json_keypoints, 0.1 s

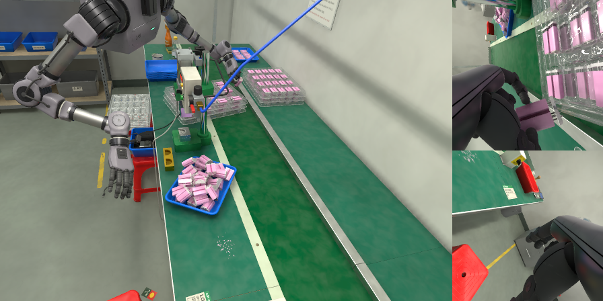R 190 -478 171, -19 -40 -90, 77 -62 12, 96, tips 15 -12 123, 26 105 124, 5 106 125, -16 106 122, -40 102 103. L 383 564 168, 69 12 -72, -8 99 9, 22, tips 15 -21 109, 23 -71 110, 5 -45 63, -12 -43 56, -28 -40 51. Base. Camera 677 -1082 912, -16 77 -61, 96 26 8
{"right": {"points": [212.8, -429.5, 278.7, 145.4, -441.8, 164.3, 235.0, -514.1, 178.2], "thumb": [15.0, -12.1, 123.1], "index": [25.9, 105.4, 124.4], "middle": [5.0, 106.3, 125.3], "ring": [-16.1, 106.2, 121.7], "little": [-39.7, 102.0, 103.2]}, "left": {"points": [300.9, 549.2, 254.2, 381.6, 584.9, 170.1, 385.0, 543.2, 166.2], "thumb": [15.1, -21.3, 108.9], "index": [23.1, -71.5, 110.0], "middle": [5.0, -45.1, 62.7], "ring": [-11.8, -42.9, 56.0], "little": [-27.8, -40.4, 50.9]}, "base": [0.0, 0.0, 0.000]}

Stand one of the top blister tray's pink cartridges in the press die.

{"right": {"points": [212.0, -430.9, 279.1, 144.6, -443.2, 164.7, 234.3, -515.5, 178.6]}, "left": {"points": [300.1, 548.0, 253.5, 381.4, 576.0, 168.7, 383.6, 549.7, 166.2], "thumb": [16.0, -28.4, 107.0], "index": [22.1, -64.9, 107.4], "middle": [5.0, -44.9, 62.9], "ring": [-11.6, -42.5, 56.7], "little": [-27.6, -40.5, 50.8]}, "base": [-13.8, -32.3, 0.034]}
